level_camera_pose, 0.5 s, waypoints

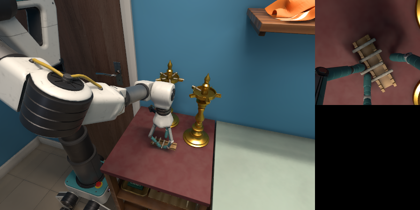R 19 616 507, -1 100 0, 98 1 20, 41, tips 0 -13 200, 48 28 199, -11 6 200. Camera 638, 0 60 80, 100 1 0
R505654377499600500598501520041t500500500i500500500m500500500

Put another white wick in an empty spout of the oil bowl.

R505654377499600500598501520021t500508499m508495498
